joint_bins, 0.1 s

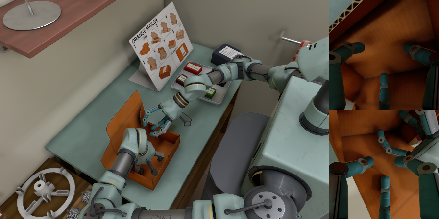R joints 49 39 -65 123 -152 63 164, 482 -21 130, 44 65 -62, 3 67 74, 41, tips 0 -29 146, 26 15 147, -22 16 146. L joints 73 31 -95 105 -127 77 145, 451 61 29, 2 -26 -97, -2 97 -26, 77, tips 0 46 146, 41 -23 147, -40 -24 147. Torso joints 407. Base. Camera 137 451 933, 33 -55 -76, -86 -51 -1

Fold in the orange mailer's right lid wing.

128 126 129 125 124 129 129 77 128 128 128 128 128 128 128 128 128 128 128 128 128 128 128 128 153 128 128 128 128 128 128 128 128 128 128 128 128 128
